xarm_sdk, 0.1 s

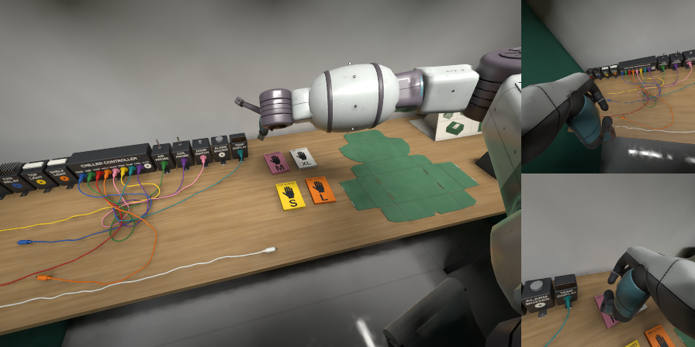R 732 -338 204, 33 11 -94, 60 -79 12, 6, tips 24 40 133, 26 78 136, 9 54 93. L 535 415 443, -13 -16 -98, -97 -20 17, 6, tips 24 -40 133, 26 -77 135, 9 -54 93. Base. Head -27 47. Camera 177 -41 655, 61 -31 -73, -45 -89 0
right.set_servo_cartesian([731.6, -338.1, 203.5, 172.4, -19.2, 39.9])
right.set_gripper_position(42)
right.move_thumb(24.1, 39.6, 133.1)
right.move_index(26.3, 77.6, 135.9)
right.move_middle(8.8, 54.2, 92.7)
left.set_servo_cartesian([535.4, 414.9, 443.1, 170.4, -7.5, -77.3])
left.set_gripper_position(40)
left.move_thumb(24.0, -39.7, 132.9)
left.move_index(26.3, -77.2, 135.4)
left.move_middle(8.9, -54.4, 92.7)
base.move(0.0, 0.0, 0.0)
head.move(-27.0, 47.0)

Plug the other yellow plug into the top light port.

right.set_servo_cartesian([734.1, -334.2, 202.8, 172.3, -18.9, 40.0])
right.set_gripper_position(41)
right.move_thumb(23.5, 39.4, 133.2)
right.move_index(26.4, 77.5, 135.8)
right.move_middle(8.8, 54.3, 92.8)
left.set_servo_cartesian([538.5, 419.3, 440.2, 170.2, -7.7, -77.2])
left.set_gripper_position(41)
left.move_thumb(24.1, -39.8, 132.9)
left.move_index(26.1, -77.0, 135.4)
left.move_middle(8.8, -54.5, 92.8)
base.move(15.6, 16.6, 3.9)
